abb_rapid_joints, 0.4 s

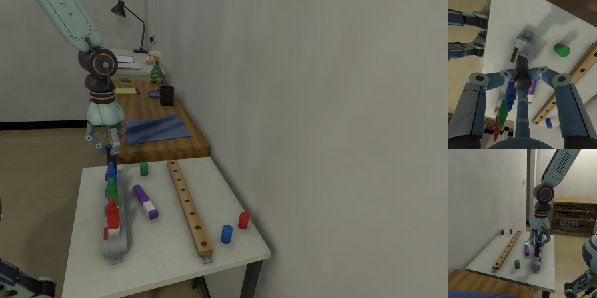R joints -19 15 130 -4 27 32, 338 123 134, 3 2 -100, 99 -16 3, 19, tips 0 -17 145, 15 9 145, -15 9 145. Torso joints 290. Base. Camera 375 -611 519, 36 81 -46, 93 -35 11
MoveAbsJ [-19.1,15.2,129.8,-4.3,26.7,31.8], vmax, fine, tool0;
g_MoveTo 18.7;
Set_thumb [0.0,-16.9,144.6];
Set_index [14.8,9.1,145.5];
Set_middle [-15.1,9.4,144.8];
Set_torso [289.8];
Set_base [0.0,0.0,0.0];

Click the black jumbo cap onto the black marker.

MoveAbsJ [-19.1,14.5,129.7,-4.2,27.8,31.7], vmax, fine, tool0;
g_MoveTo 6.1;
Set_thumb [0.0,-1.1,136.8];
Set_index [-6.0,-3.0,133.0];
Set_middle [5.8,-2.7,133.2];
Set_base [0.0,-0.1,0.0];
